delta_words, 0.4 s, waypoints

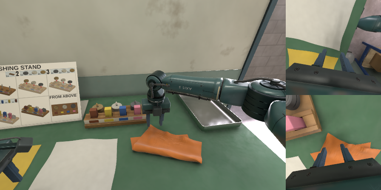R 52 410 432, 1 100 1, 100 -1 10, 45. L -332 367 152, -1 100 -2, 11 -2 -99, 44. Base. Head -6 31. Camera 467, 0 52 85, 100 0 0

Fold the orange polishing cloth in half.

R left 1 down 42 away 1 E500500
